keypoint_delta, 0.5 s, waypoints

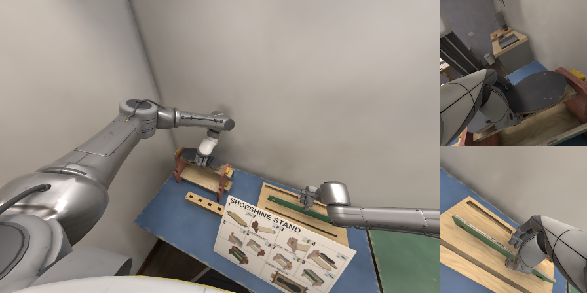R 409 711 300, -10 97 -24, 39 26 89, 30, tips 15 27 134, 25 74 135, 7 73 136, -11 74 131. L -96 603 497, -16 99 6, 39 0 92, 37, tips 14 -24 133, 26 -80 135, 7 -74 134, -11 -75 131. Base. Camera 803, 0 71 70, 100 0 0

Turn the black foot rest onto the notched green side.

R501524500503501504499498496t500499500i501499500m500500500r500499500 L500501499501500505499500496t500501500i500500500m500499500r500499500 B500500500
